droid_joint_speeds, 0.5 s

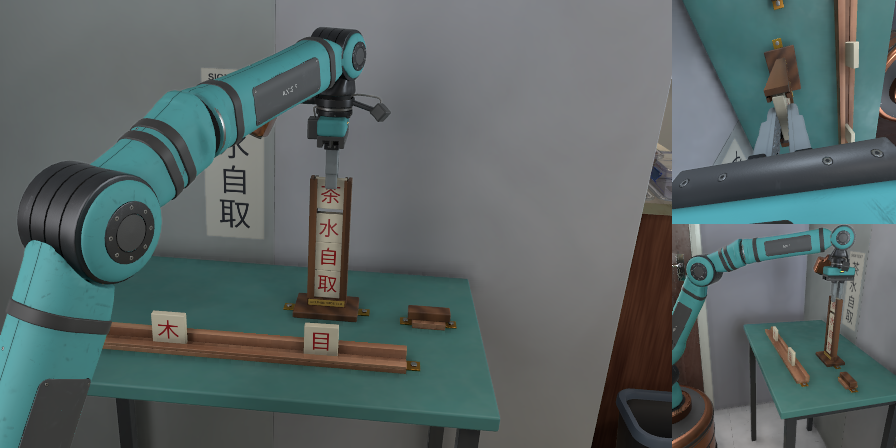R joints 28 23 57 0 100 -115, 773 -381 265, -1 0 -100, -100 6 1, 11. Camera -356 -408 612, 93 1 -36, 3 -100 4

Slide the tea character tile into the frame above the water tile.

[0.00, 0.00, 0.01, 0.00, -0.01, 0.00, 1.00]
